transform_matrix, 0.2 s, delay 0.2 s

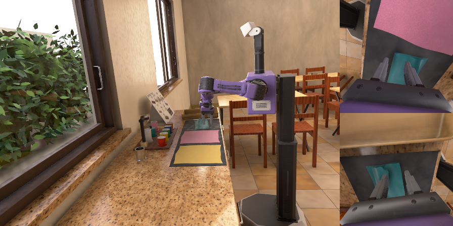R 474 -170 45, 6 2 -100, -96 -29 -6, 45. L 420 17 45, 5 2 -100, 96 29 6, 44. Base. Camera 77 1702 543, 34 -91 -23, -94 -33 -10
right matrix: 0.289 -0.955 0.059 0.474 -0.957 -0.289 0.017 -0.170 0.001 -0.061 -0.998 0.045; gripper: 0.045
left matrix: -0.292 0.955 0.052 0.420 0.956 0.291 0.023 0.017 0.007 0.057 -0.998 0.045; gripper: 0.044
base: 0.000 0.000 0.000

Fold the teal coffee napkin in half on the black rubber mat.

right matrix: 0.290 -0.956 0.051 0.469 -0.957 -0.289 0.021 -0.170 -0.005 -0.055 -0.998 0.025
left matrix: -0.292 0.955 0.053 0.420 0.956 0.292 0.015 0.016 -0.001 0.056 -0.998 0.024
